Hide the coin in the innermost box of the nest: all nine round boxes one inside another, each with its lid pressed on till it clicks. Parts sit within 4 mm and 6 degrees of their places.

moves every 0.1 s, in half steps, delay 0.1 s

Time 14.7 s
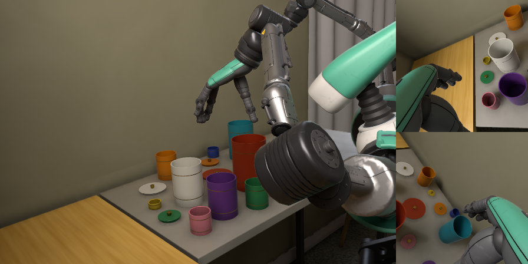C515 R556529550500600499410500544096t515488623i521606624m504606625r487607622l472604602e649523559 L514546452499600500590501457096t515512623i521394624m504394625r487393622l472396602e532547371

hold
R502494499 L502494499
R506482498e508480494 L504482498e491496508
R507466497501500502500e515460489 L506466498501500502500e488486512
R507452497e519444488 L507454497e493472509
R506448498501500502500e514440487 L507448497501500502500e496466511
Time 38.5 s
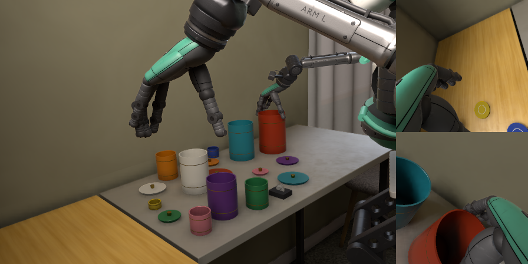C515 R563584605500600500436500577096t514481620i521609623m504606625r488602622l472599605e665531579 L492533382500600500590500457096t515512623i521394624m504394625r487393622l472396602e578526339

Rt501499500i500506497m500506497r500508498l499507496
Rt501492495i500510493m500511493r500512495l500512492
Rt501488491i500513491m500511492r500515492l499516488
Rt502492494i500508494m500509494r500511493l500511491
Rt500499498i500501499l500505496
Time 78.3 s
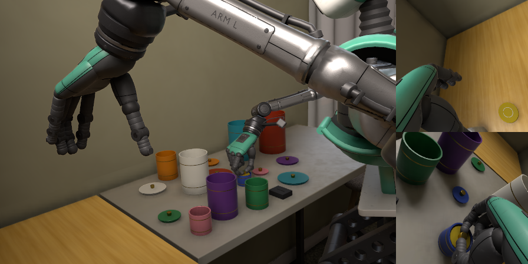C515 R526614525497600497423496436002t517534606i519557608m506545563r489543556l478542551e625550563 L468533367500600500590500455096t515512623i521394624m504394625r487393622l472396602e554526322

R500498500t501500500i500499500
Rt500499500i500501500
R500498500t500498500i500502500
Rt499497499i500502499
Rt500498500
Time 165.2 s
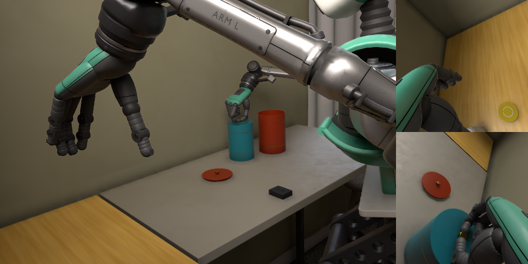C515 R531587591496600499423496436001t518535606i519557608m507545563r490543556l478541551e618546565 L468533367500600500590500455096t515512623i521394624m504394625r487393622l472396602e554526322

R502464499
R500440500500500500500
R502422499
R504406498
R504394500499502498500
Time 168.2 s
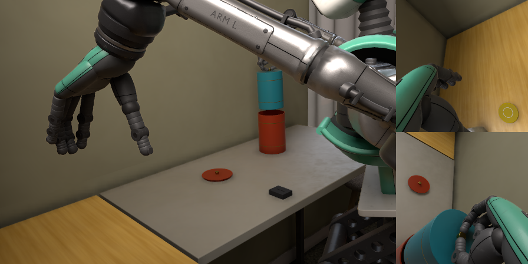C515 R563541607497600499406496466001t518535607i519556609m507545562r490543556l478541551e637529564 L468533367500600500590499455096t515512623i521394624m504394625r487393622l472396602e554527322

hold
R505500496501500502500
R507506495502500504500
R506518498
R504528498
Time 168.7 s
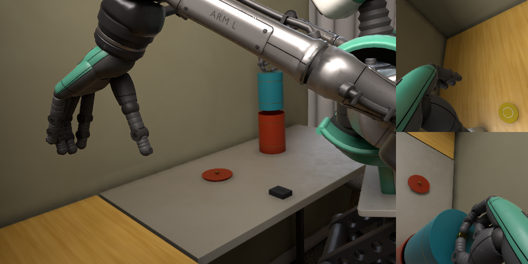C515 R564543606495600500406495466001t518535606i519556609m507545562r490543556l478541551e641529562 L468533367500600500590499455096t515512623i521394624m504394625r487393622l472396602e554526322

R501536497
R499540498
R500546500i505478482
R501550497
R502550499
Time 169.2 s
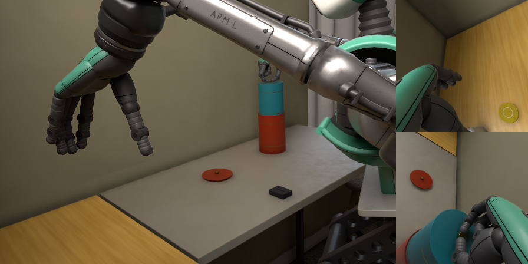C515 R564556606495600500406495466001t518535607i519556609m507545562r490543556l478541551e645528561 L468533367500600500590499455096t515512623i521394624m504394625r487393622l472396602e554527322

R499550498
R499552498
R501552497
R502552499
R502552499
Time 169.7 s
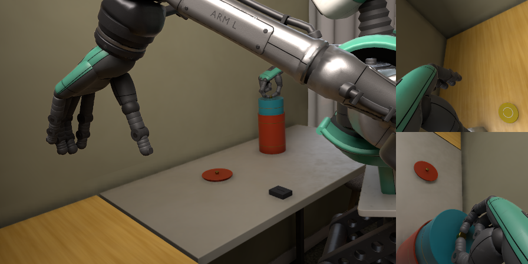C515 R564571606495600500406495466001t518535606i519556609m507545562r490543556l478541551e647527560 L468533367500600500590499455096t515512623i521394624m504394625r487393622l472396602e554527322

R503550497
R504544494
R504532494
R503520497
R501506497
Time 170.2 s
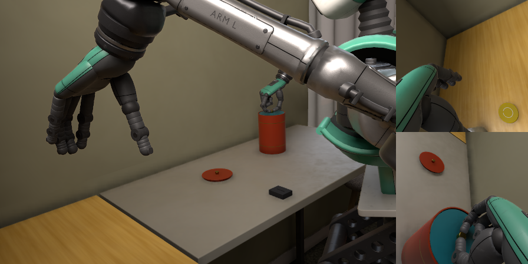C515 R564584606495600500406495466001t518535606i519556609m507545562r490543556l478541551e648527559 L468533367500600500590499455096t515512623i521394624m504394625r487393622l472396602e554527322

hold
hold
hold
hold
R502496499t502517491i504482487
R501494497t500506497i501493496
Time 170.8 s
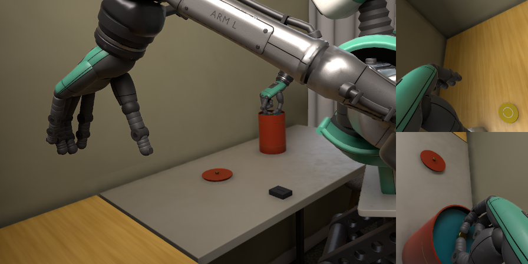C515 R564585606495600500406495466001t518535607i518556609m507545562r490543556l478541551e648527559 L468533367500600500590499455096t515512623i521394624m504394625r487393622l472396602e554526322

R501486497t500499500i500501500
R502478499t500499500
R502474499t500498500i500502500
R502474499t500495500i499507500m500499503r500499502l500499501
R500482500t500497500i499506499m500498507r500497504l500499503
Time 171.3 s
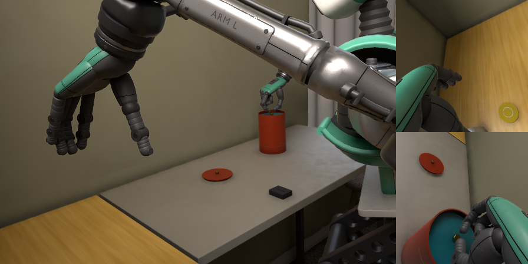C515 R565580606495600500406495466005t518532607i518560609m507545563r490542557l478541551e648527559 L468533367500600500590500455096t515512623i521394624m504394625r487393622l472396602e554526322

Rt500499500i500503499m500499509r500498506l500500505
Rt500501500r500499503l500500504
Rm500500504r500500502
Rm500500503r500500502l500500502
hold
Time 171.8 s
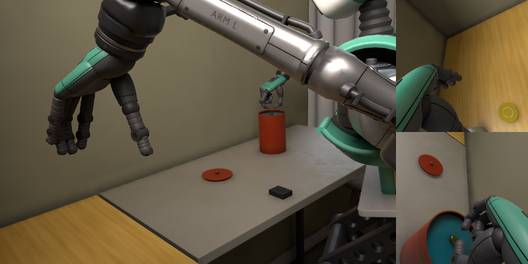C515 R565579606495600500406495466007t518531607i518563608m507543574r490540563l478541557e648527559 L468533367500600500590500455096t515512623i521394624m504394625r487393622l472396602e554526322

Rr500500502
Rr500500502l501500501
R498500501r500500502l501498502
Rl500499501
Rr500500501l500499501
hold
R499492498t499495500i499505499l501500501
R498480496
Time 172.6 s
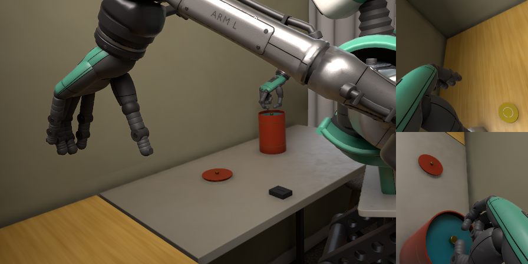C515 R564579606495600500406495466009t518530607i518564608m507543574r490540566l478539559e648527559 L468533367500600500590500455096t515512623i521394624m504394625r487393622l472396602e554527322

R487472484
R468476466i500501500
R451490447499500498500
R440504430
R433518420
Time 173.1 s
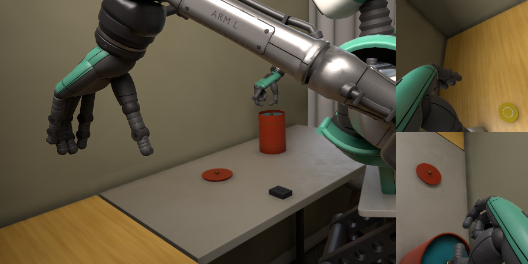C515 R555575595496600499406496466014t517527607i517568607m507543574r490540566l479539560e647527560 L468533367500600500590500455096t515512623i521394624m504394625r487393622l472396602e554526322

R432528418
R432536422498500501500
R430544428
R429550430
R430552432500500500500
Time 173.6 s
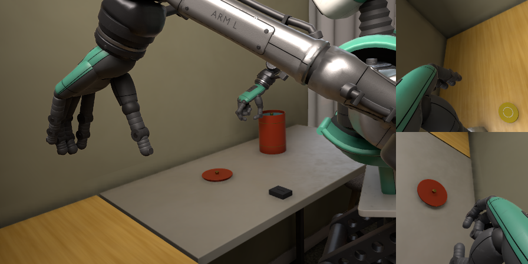C515 R536585574496600499406496466014t517527607i517568607m507543574r490540566l479539560e640534563 L468533367500600500590500455096t515512623i521394624m504394625r487393622l472396602e554526322

R431554436
R431556436500500500500e445540508
R432558438e440538506
R430558438
R433562440
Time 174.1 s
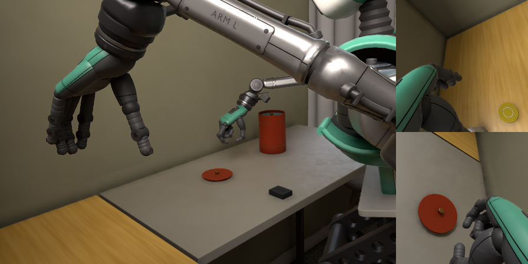C515 R517601557497600498406497466014t517527607i517568607m507543574r490540566l479539560e624545565 L468533367500600500590500455096t515512623i521394624m504394625r487393622l472396602e553527322

R435558445
R447552453
R464540467
R481526482
hold
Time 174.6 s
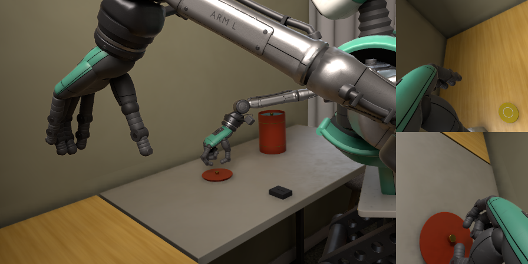C515 R505613546497600499406496466014t517527607i517568607m507543574r490540566l479539560e612554562 L468533367500600500590500455096t515512623i521394624m504394625r487393622l472396602e553527322

hold
R501498502
hold
hold
R500516500t501503500i500498500
R501534502t501505500i501495500
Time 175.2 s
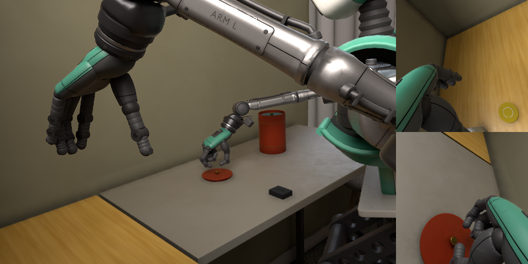C515 R505614546496600499406496466013t517527607i517567607m507543574r490540566l479539560e612555562 L468533367500600500590500455096t515512623i521394624m504394625r487393622l472396602e553527322

R501536502i500495500
R500526500i500495500
R500516500i501495500
R500508500t500501500i501495500
Rt500502500i501495500
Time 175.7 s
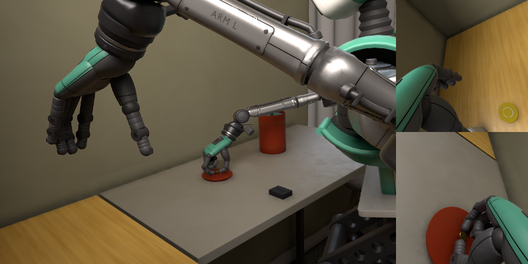C515 R505620546496600499406496466004t518532606i519559608m507543574r490540566l479539560e611557561 L468533367500600500590500455096t515512623i521394624m504394625r487393622l472396602e553527322

Rt499503500i500495500
Ri500501500
Rt500502499i500498499r500500499l500500499
R500502500t501505498i501495497m500500497r500500497l500500497
R500498500t501506497i501492496
R503486503m500500497r500500497l501500497
R510472509t500507497i501492496m500500497r500500497
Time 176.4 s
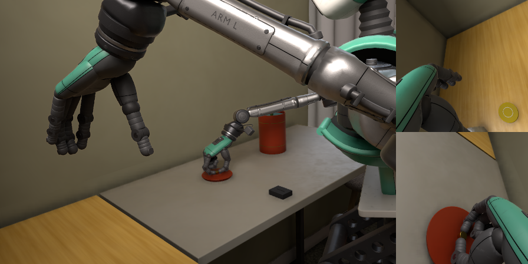C515 R505620546497600499406496466001t518534605i518557607m507543571r490540563l479539557e612557562 L468533367500600500590500455096t515512623i521394624m504394625r487393622l472396602e553527322

R524454525m500500497r500500497l501501498
R536442539m500500497r500500497l500500498
R547434549
R551432554m500500497r500501497l500500498
R553432558
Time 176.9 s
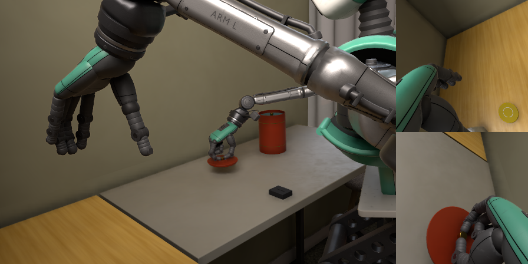C515 R514606556496600499406496466001t518534606i518557607m507544567r490540559l479540554e622548564 L468533367500600500590500455096t515512623i521394624m504394625r487393622l472396602e553527322

R555434557m500500497l500501498
R556434559m500501498r499501499
R556434559
R556436561
R558438560m500501499r500501499l500501499
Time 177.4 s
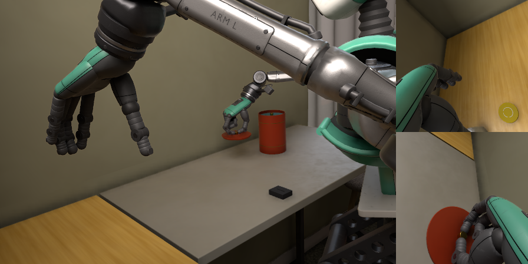C515 R528588571496600499406496466002t518534606i518557607m507544564r490541557l478541552e635538564 L468533367500600500590500455096t515512623i521394624m504394625r487393622l472396602e553527322

R559440562
R562444563
R564450564
R569456564
R571466565
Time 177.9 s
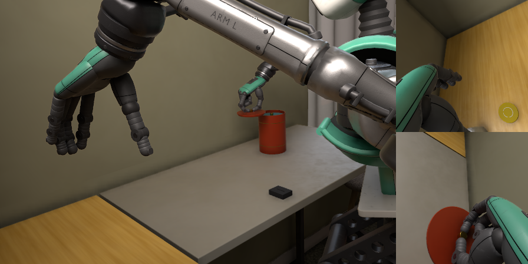C515 R545574588496600499406496466002t518534606i518557607m507545563r490542556l478542551e643530561 L468533367500600500590500455096t515512623i521394624m504394625r487393622l472396602e553527322

R571478565
R567498560
R557516552
R539526535
R524526520
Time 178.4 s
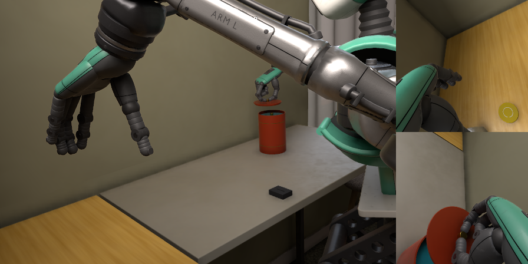C515 R562572604496600498406496466002t518534606i518557607m507545563r490542556l478542551e647527560 L468533367500600500590500455096t515512623i521394624m504394625r487393622l472396602e553527322

R510516509
R503506503
hold
hold
R501512502501500497500t501509496i502490495r500501500
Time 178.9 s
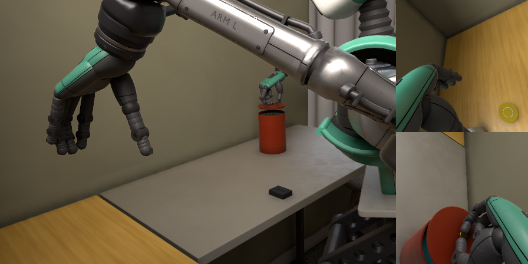C515 R564575606496600498406496466002t518534606i518557607m507545563r490542556l478542551e647527560 L468533367500600500590500455096t515512623i521394624m504394625r487393622l472396602e553527322

R499524503t502516491i503484490m500499501r500500501l501500501
R498526501t503521487i505480486
R500522500r500501500
R500518500t503522487i504479485m500501499
R500518500r500501499l500500499
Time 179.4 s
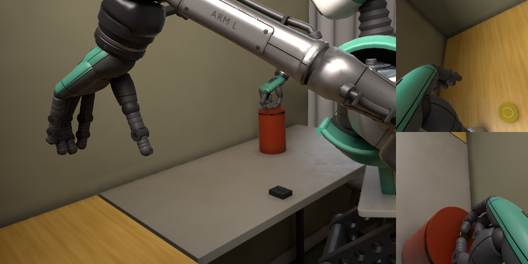C515 R564581606498600499406497466001t518535606i518557608m507544564r490543557l479542552e647528560 L468533367500600500590500455096t515512623i521394624m504394625r487393622l472396602e553527322

R500522500
R502526499
R502526499
hold
hold
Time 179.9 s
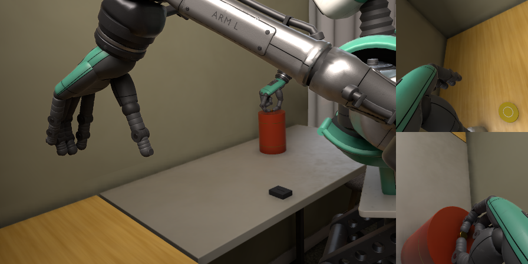C515 R564583606496600499406496467002t518535605i519557607m507545563r490543556l478542551e647528560 L468533367500600500590500455096t515512623i521394624m504394625r487393622l472396602e554527322

hold
R502512499
R502500499
R500492500
R502486499
R502484499502500499500
hold
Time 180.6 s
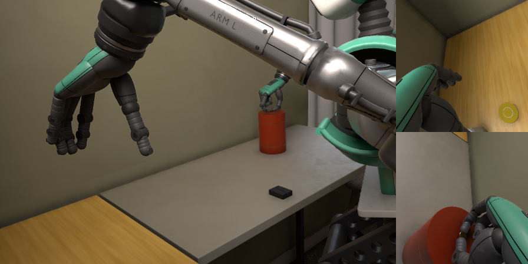C515 R565582606498600499406498466001t518535606i519557609m507545563r490543556l478542551e647528560 L468533368500600500590499455096t515512623i521394624m504394625r487393622l472396602e553527322

R499488498
hold
hold
hold
Rt503521485i505478482
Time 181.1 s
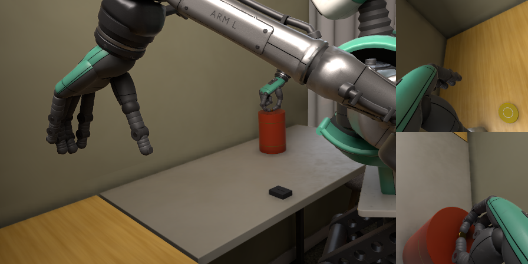C515 R564581606498600499406498466001t517535607i519557609m507545563r490543556l478542551e647528560 L468533368500600500590500455096t515512623i521394624m504394625r487393622l472396602e553527322

hold
hold
hold
hold
hold
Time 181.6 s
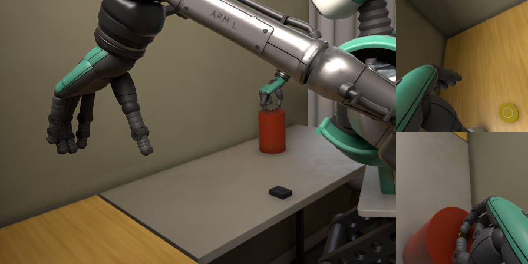C515 R564581606498600499406498466001t517535607i518557609m507545563r490543556l478542551e647528560 L468533368500600500590499455096t515512623i521394624m504394625r487393622l472396602e553527322

hold
hold
R501496497
R499498498
R499498498
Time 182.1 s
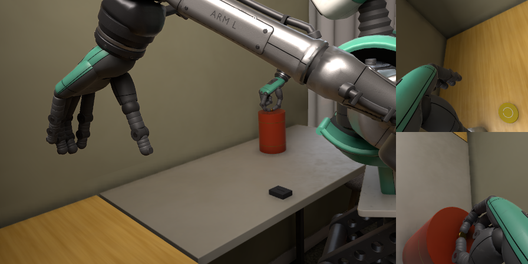C515 R564582606498600499406498466001t517535607i518557609m507545563r490543556l478542551e647528560 L468533368500600500590499455096t515512623i521394624m504394625r487393622l472396602e553527322

R501500497
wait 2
Rt502517490i504483488
Rt500506497i501493496
Rt500499500i500501500
Rt500499500
Rt501498500i500502500
Rt501498500i500502500
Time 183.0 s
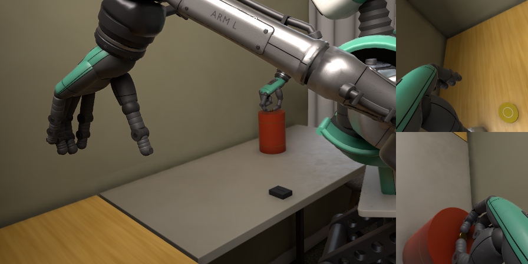C515 R564582606498600499406498466004t517533607i518559609m507545563r490543556l478542551e647528560 L468533367500600500590500455096t515512623i521394624m504394625r487393622l472396602e553527322

Rt500495499i499506499m500499502r500499501l500499501
Rt500489499i499511499m500499505r500500503
Rt499486500i498514499m500500506r500499504l500499504
Rt499492501m500500506
Rt499498500i499504499m499500505r500498506l501499506
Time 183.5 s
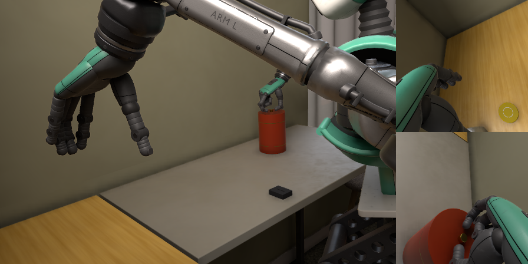C515 R564582606498600499406498466024t517520607i516572608m507545568r490542560l478540554e647528560 L468533367500600500590500455096t515512623i521394624m504394625r487393622l472396602e553527322

Rm499499505
R500498500m500499503r500498503l501499504
R500484500r500500502
R501468497r500500501l500500501
R503448488
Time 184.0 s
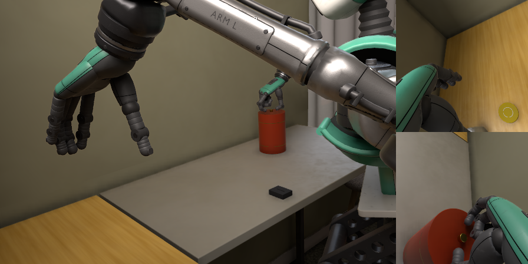C515 R564580606498600499406498466024t516520606i516574607m506543574r490540565l479539560e647527560 L468533367500600500590500455096t515512623i521394624m504394625r487393622l472396602e553527322

R507434475
R512432456e533476481
R515440439e545472472
R516446435
R514454437
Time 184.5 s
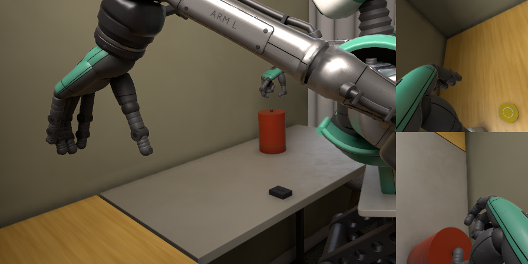C515 R567564595498600500406498466024t516520606i516574607m506543574r490540566l479539560e656520554 L468533367500600500590500455096t515512623i521394624m504394625r487393622l472396602e554526322

R510466452
R507478471
R503488488
hold
hold
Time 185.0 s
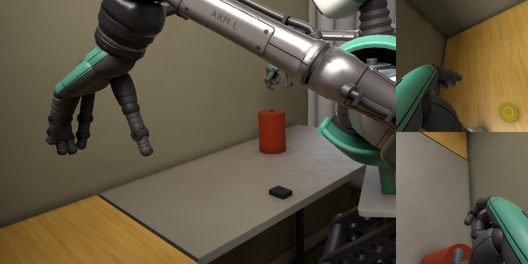C515 R569557586498600500406498466024t516520606i516574607m506543574r490540566l479539560e660517551 L468533367500600500590500455096t515512623i521394624m504394625r487393622l472396602e554526322

R500500500
hold
hold
hold
hold
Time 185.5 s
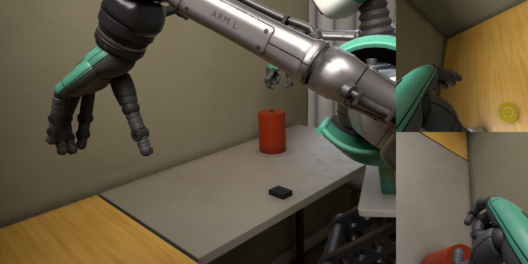C515 R569557586498600499406498466024t516520606i516574607m506543574r490540566l479539560e660517551 L468533367500600500590500455096t515512623i521394624m504394625r487393622l472396602e554526322

hold
hold
hold
hold
hold
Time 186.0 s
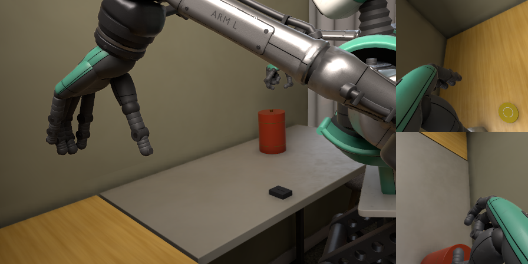C515 R569557587498600499406498466024t516520606i516574607m506543574r490540566l479539560e660517551 L468533367500600500590500455096t515512623i521394624m504394625r487393622l472396602e554526322

done
